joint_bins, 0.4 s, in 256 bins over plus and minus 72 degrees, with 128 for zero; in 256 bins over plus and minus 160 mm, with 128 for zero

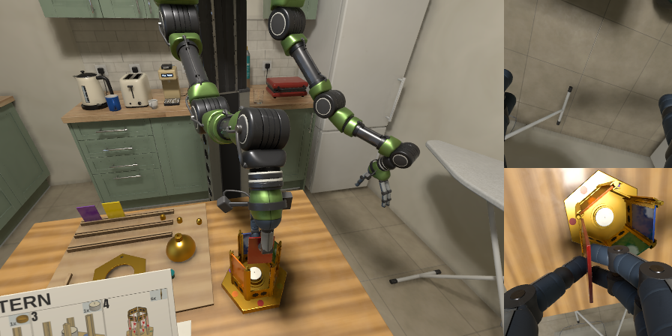R joints 2 48 63 -10 -78 -164, 770 -257 1086, -9 2 -100, -94 32 9, 0, tips 0 -8 145, 12 7 146, -12 6 147. L joints 18 37 41 -13 -116 -19, 568 400 838, 0 0 -100, -100 0 0, 126, tips 0 75 145, 12 -74 147, -12 -74 147. Torso joints 707. Base. Camera 1056 -428 1484, -75 38 -54, 45 89 1

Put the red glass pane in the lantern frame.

128 128 127 128 129 128 0 128 128 128 128 128 128 128 128 128 128 128 128 128 128 128 255 128 128 128 128 128 128 128 128 128 128 128 128 128
